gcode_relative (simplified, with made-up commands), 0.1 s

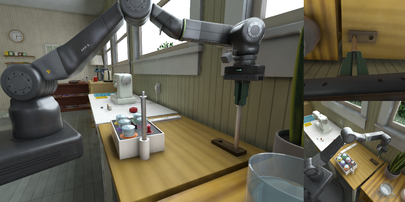R 593 -480 194, 0 0 -100, 18 98 0, 8. Base. Camera 13 -668 298, 65 73 -19, 74 -67 -1

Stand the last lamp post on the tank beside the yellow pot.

G91 G1 X0.2 Y0.3 Z3.3 A0.0 B0.0 C0.0 S0.4
